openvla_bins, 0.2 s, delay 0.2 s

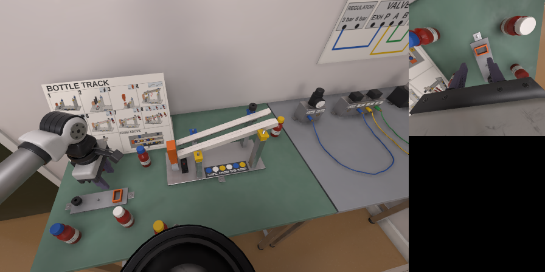R -301 129 567, 1 66 75, 8 75 -66, 46. Base. Camera 626, 0 -66 -75

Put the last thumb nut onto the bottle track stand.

94 145 130 128 105 103 115 128 128 128
